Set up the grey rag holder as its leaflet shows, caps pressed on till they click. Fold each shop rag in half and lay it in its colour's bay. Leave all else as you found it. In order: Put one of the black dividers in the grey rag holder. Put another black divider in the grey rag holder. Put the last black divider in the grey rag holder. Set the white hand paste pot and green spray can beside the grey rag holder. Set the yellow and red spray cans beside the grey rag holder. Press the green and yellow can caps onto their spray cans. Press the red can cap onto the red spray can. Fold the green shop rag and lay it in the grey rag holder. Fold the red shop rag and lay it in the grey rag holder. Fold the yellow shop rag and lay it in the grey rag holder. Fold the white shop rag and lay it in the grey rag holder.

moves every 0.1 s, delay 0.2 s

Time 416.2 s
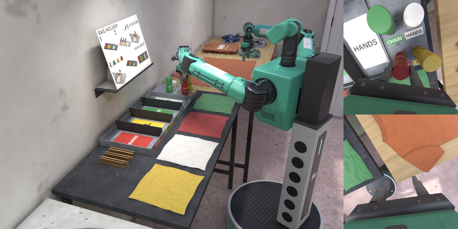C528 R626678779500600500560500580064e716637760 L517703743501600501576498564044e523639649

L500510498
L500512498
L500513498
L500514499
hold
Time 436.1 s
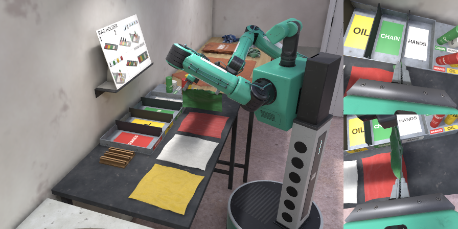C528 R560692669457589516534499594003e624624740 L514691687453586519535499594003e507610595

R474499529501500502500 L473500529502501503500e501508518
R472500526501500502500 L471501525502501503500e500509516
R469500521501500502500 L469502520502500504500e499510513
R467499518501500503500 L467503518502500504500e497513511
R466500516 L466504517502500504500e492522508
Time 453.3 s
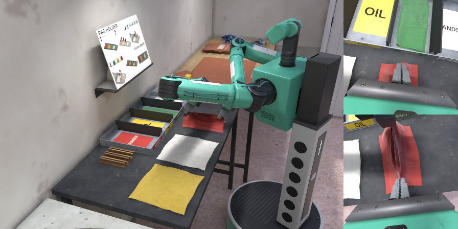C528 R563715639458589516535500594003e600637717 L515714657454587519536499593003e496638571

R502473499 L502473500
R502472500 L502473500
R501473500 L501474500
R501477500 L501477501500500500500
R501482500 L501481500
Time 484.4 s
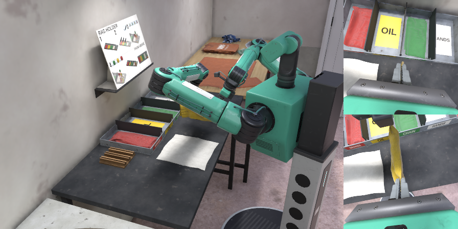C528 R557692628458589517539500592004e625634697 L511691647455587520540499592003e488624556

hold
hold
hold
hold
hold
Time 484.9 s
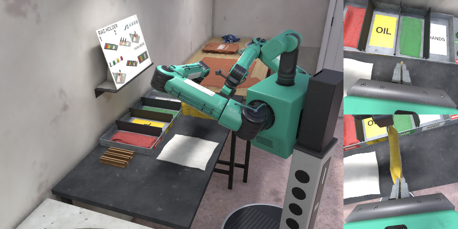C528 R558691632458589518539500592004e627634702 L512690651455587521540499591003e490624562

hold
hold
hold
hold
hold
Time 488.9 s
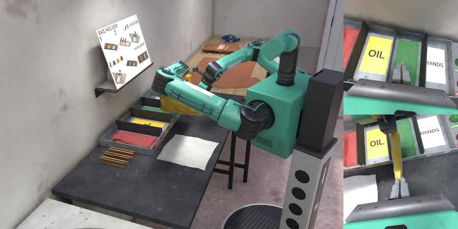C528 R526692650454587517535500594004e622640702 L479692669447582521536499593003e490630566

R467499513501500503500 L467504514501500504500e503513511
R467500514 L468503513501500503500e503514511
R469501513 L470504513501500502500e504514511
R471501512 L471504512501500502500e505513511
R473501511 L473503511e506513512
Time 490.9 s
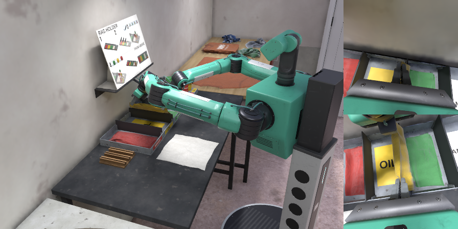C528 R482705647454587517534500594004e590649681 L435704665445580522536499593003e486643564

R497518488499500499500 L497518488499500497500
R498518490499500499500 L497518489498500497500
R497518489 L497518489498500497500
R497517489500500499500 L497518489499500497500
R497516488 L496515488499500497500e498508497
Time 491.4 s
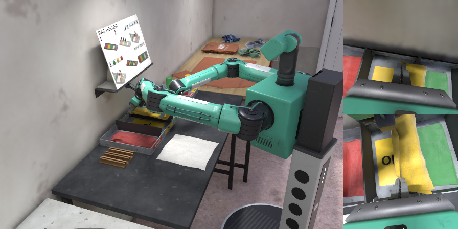C528 R479715641456588516535500594004e585655677 L433714659450584520536499593003e483648559

R496512487 L496513487498500497500e499505497
R496508487499500500500 L497509487
R497506488 L497506487499500498500
R497503488 L496503487499500498500
R497502488 L497502488499500498500
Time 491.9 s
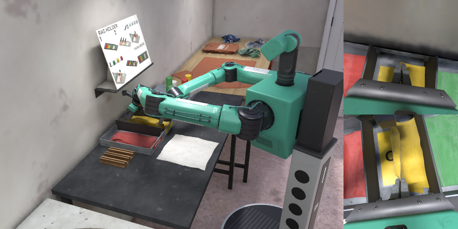C528 R477723634457589516535500594004e581659671 L431722652454587519536499593003e481651555

R497501489 L497501490499499498500
R498501493 L498500492
R500500496
L501499499
hold
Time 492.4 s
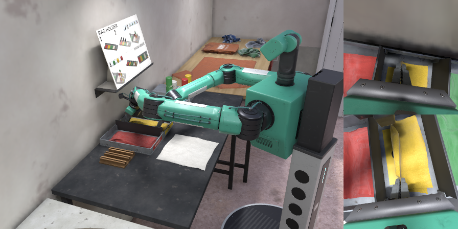C528 R475724629457589516535500594004e578660667 L428724647457589517535499594003e480652551

hold
hold
hold
hold
L501498499
hold
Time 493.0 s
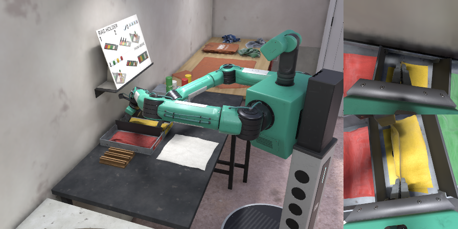C528 R475724629457589516535500594004e578660667 L428724647457589517535499594003e480652551

hold
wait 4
R501498500500500500523 L502498500500500500523
R501498499 L502497500
R501497499 L501497499
L501497499
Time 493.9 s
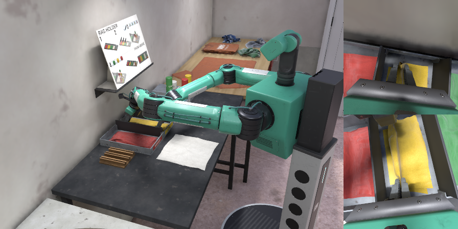C528 R475724629457589516535500594016e578660667 L428724647457589517535499594026e479652550

R502495499 L501495499
R502493499 L502492498
R503488498 L503488497501500501500
R503484496 L503485496501500502500
R505482494 L505482494501500503500
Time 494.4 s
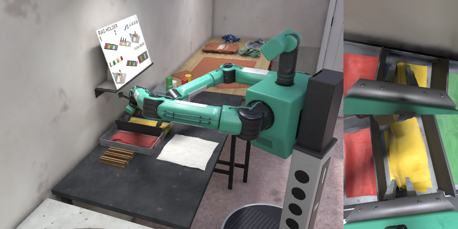C528 R475722628457589516535500594027e578659667 L428721646457589517535499594026e479651550

R508481493 L508480493501500503500
R516480490 L516480490e498487489
R524480486 L524480486e498484485
R530480484 L530480483e498485482
R532482482 L533483482
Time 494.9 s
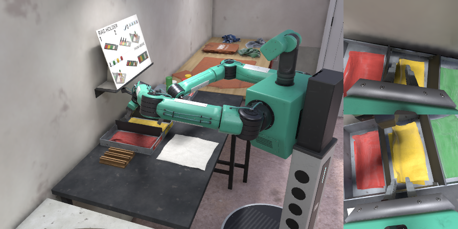C528 R480713624457589516535500594027e579654668 L433712642453586519536499593026e478646543

R530485484 L530486484499500499500
R525488487 L525488487
R518492491 L518491491
R512494495 L512494494
R506497497
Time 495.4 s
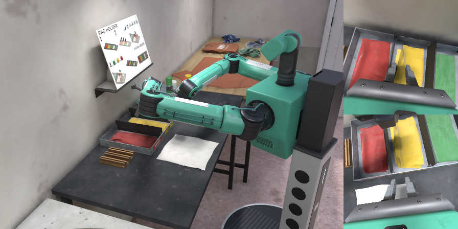C528 R495705616457589516535500594027e583647673 L448704635454587519536499593026e478639533

hold
hold
hold
R498501503500500500495 L499501503500500500495
R494504506 L494504506
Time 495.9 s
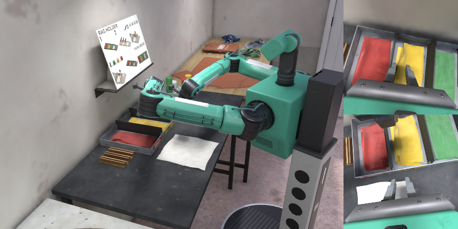C528 R497704616457589516535500594027e584646674 L450703634454587518536499593026e478638532

R488509512500500500495 L487508511e501506513
R482512517 L482511515500500501495e502507519
R479513519500500500495 L480513519e503510522
R479514519 L479514519501500501495e503513523
R479515518500500501497 L479515518
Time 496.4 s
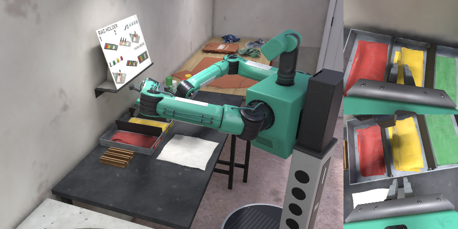C528 R490708621458589516535500594012e583648673 L443708639454587518536499593016e478640537

R481515516 L480515516500500501497
R486517511 L485516511500500500500
R490517507 L490516507500501499500
R493517503 L493516503499500498500
R495515501 L496515501499500498500
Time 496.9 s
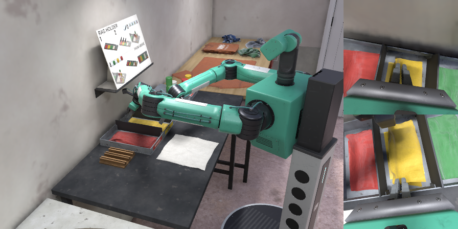C528 R479718629458589515535500594007e580655670 L432717647454587518535499593006e479647547

R496512498500500500503 L497512498499500498500
R497508496500500500503 L497508495499500498503
R498504493 L498504493500500499503
R498502493500500500497 L498501492e499500498
R499501493 L498501493500500500500
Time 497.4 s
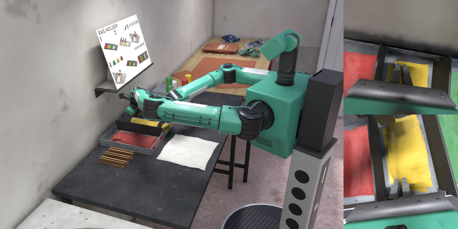C528 R476725628458589515535500594009e578660667 L429724646458589517536499593008e479653550

R499501494 L499501494
R500502495 L500502495
R500502496 L500501496500500499503
R500501497 L500501497500500500497
R500499498 L501499497500500501497
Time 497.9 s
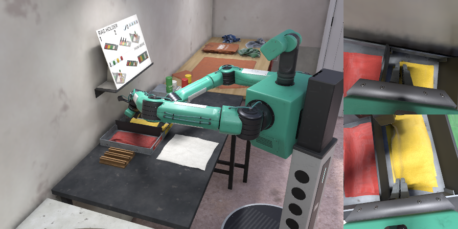C528 R475726625458589515535500594002e576661664 L428726643458589517536499593008e478652547

R502494498 L502493498
R504487499 L503486499500500501500
R504483500 L504483500501500502500
R504482500 L504483500501500503500
R504483499 L504483499501500503503
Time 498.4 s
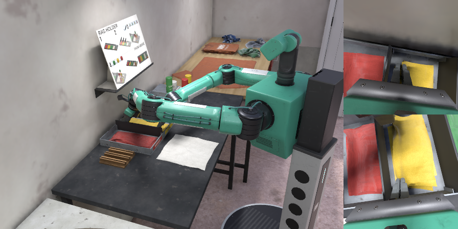C528 R475723624458589516535500594002e576660664 L428723642457589517536499593006e478651546

R506482498 L506481498501500502503
R512479494 L512479494501500502500e499488493
R520477489 L520478489e499484488
R528478484 L528478483
R533481480 L533481479
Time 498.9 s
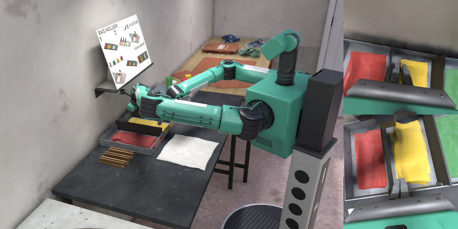C528 R479714622458589515535500594002e577654666 L432713640453586519536499593008e478646541

R532483480 L532483480499500499503
R528486482 L528486483499500499503
R521490487 L521490488500500499497
R513493492 L514494492
R507497496 L507496496
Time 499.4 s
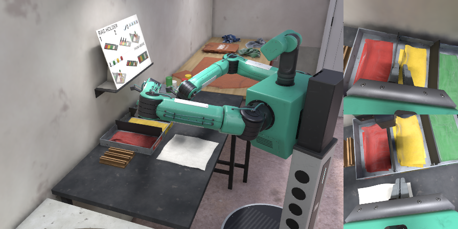C528 R494705613457589516535500594002e582646671 L448704631454587519536499593011e477639530

Le501497503
hold
hold
R501498500
L501499500499500500504
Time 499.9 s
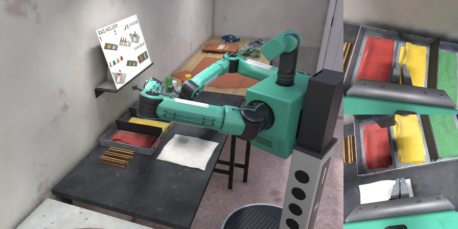C528 R497704612458589516535500594002e582645672 L450703630454587519536499593006e477638528

L501499500499500500504
L502499500500500500497
hold
hold
R505500496500500500540 L505500496500500500540
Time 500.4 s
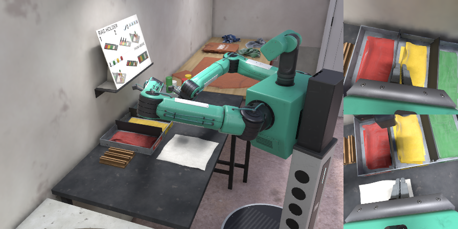C528 R496704612458589515535500594002e582645671 L450703630454587519536499593004e477638528

R509501491500500500540 L509500492500500500540
R516502483501501501540e497503497 L515501485500500500540
R522502477501501501534e496504496 L521502478500501500526
R527504471500501500500 L527504472
R530505468 L530504469
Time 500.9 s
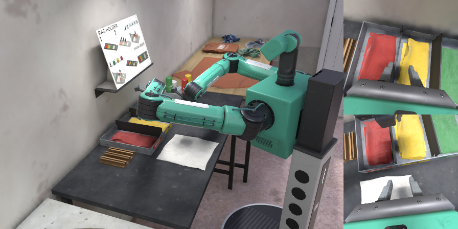C528 R501705607457589516535500594057e582645671 L454704625454587519536499593044e477638525

R531505466500501500500 L531505468500501500500e500502475
R531505466 L532505468e501501476
R531506466500501500500 L532505467500501500500e501504475
R531506466500501499500 L532505467e501506475
R531505466500501499500 L531505468500501500500e502505477
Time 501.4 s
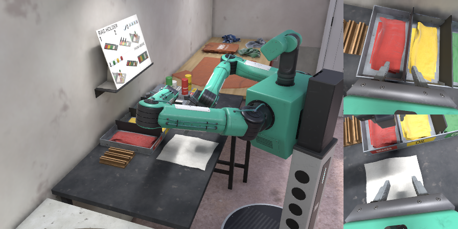C528 R517708590457589517537500593062e578645666 L471707609454587520538499592062e478639511

R531506466500501500500 L531506469e502504479
R528509470500501500500 L528510472499501500500
R524514474500501500500 L523515476499501500500
R516520483 L515520485
R509524491 L509523493
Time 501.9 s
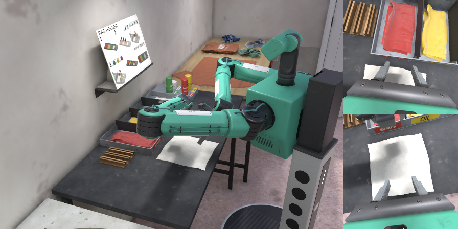C528 R533712573458589518539499592062e572647654 L487711593454586521540499592062e479642498

R504524497 L504524498
R502522499 L502522499e498508504
R501520500 L502519499e498506504
R502517500 L502515500e498505504
R501511500 L501510500
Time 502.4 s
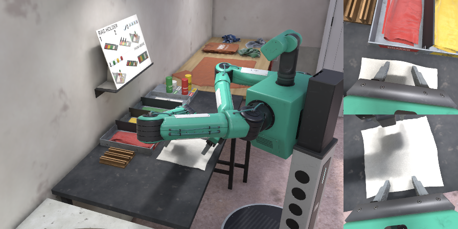C528 R537725570458589518539499592062e569653649 L490724590455587521540499592062e478647498

R501506500 L501506500
R501504500 L501504500
R502503500 L501503500
hold
hold
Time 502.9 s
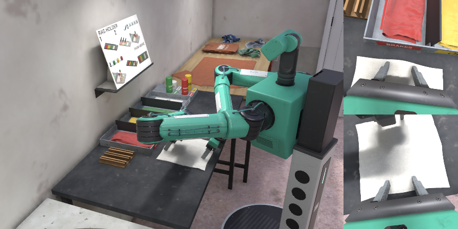C528 R537730570458589518539499592062e568656648 L490729590455587521540499592062e478649500

R501501500500500500497 L501500500500501500497
hold
L501499500500500500497
R501501500500500500497
L501499500500500500497
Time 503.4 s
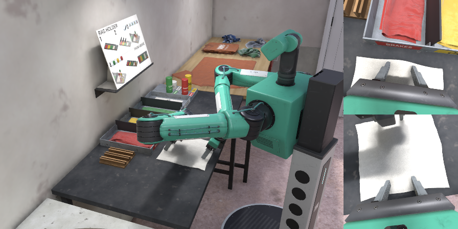C528 R537730570458589519539499592059e568656648 L490729590455587521541499591056e478650500

R501501500500500500497
L501499500500500500497
R502501500500500500497
L501499500500500500497
R501501500499500500497
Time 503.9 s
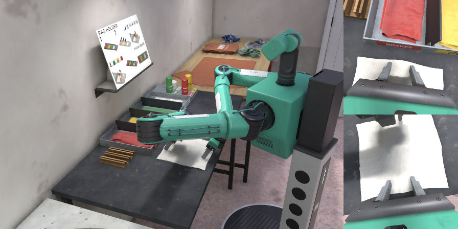C528 R537730570458589519539499592051e568656648 L490729590455587521540499591050e478650500

L502499500500500500497
R501501500500500499497
L501500500500500501497
R501501499500500500497
L501499500500500500497
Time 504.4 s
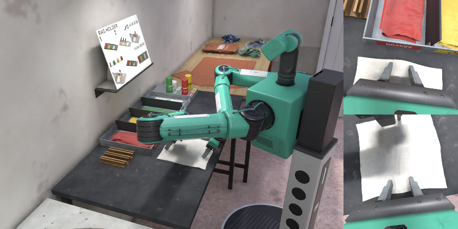C528 R537730570459589519539499592046e568656648 L490729590455587521540499591041e478650500

R502500500500500500497
L501499500500500500497
R501501500500500500497
L501499500500500500497
R502500501500500500497
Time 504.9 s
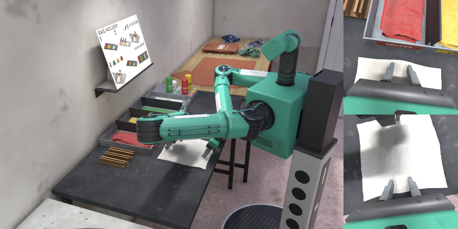C528 R537730570458589519539499592038e568656648 L490729590455587521541499591036e478650500

L501500500500500500497
R501501500500500500497
L501499500500500500497
R501501500500500500497
L501499500500500500497
